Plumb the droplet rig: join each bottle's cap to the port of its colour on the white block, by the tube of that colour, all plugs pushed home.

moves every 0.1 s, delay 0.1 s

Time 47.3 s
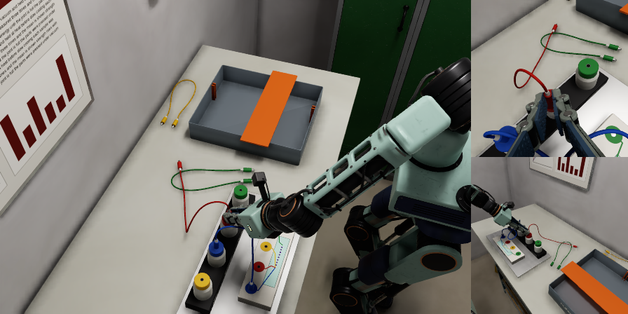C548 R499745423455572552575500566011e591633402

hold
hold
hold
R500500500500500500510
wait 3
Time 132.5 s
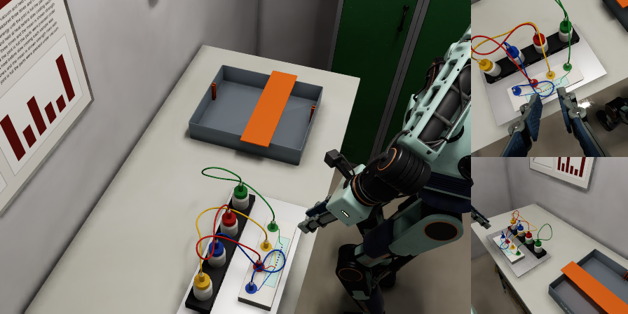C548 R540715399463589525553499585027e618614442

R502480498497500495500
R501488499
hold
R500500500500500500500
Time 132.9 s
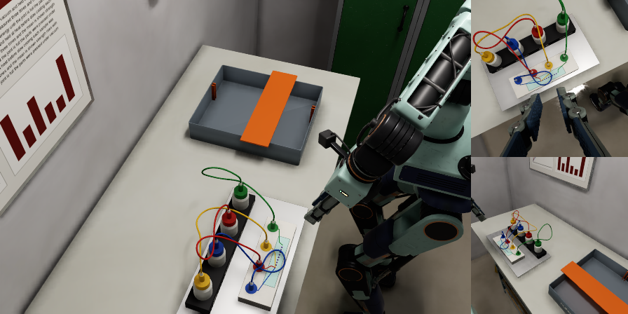C548 R542706398471594519553499585027e617612447

hold
R500500500
hold
hold
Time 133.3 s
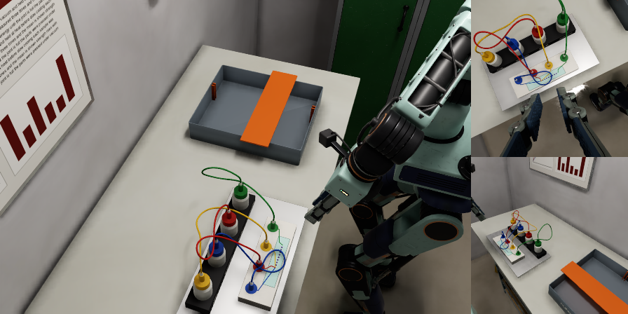C548 R542706398471594519553499585027e617612447

hold
hold
hold
hold
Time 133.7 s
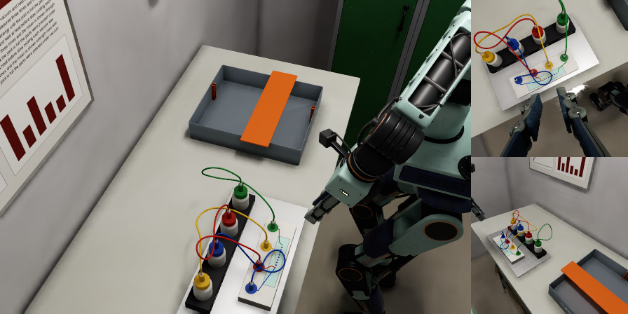C548 R542706398471594519553499585027e617612447

hold
hold
hold
hold
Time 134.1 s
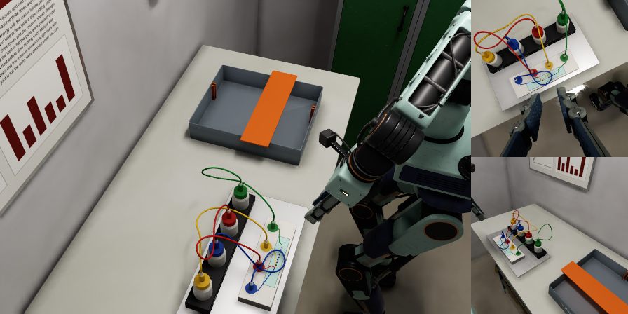C548 R542706398471594519553499585027e617612447

done
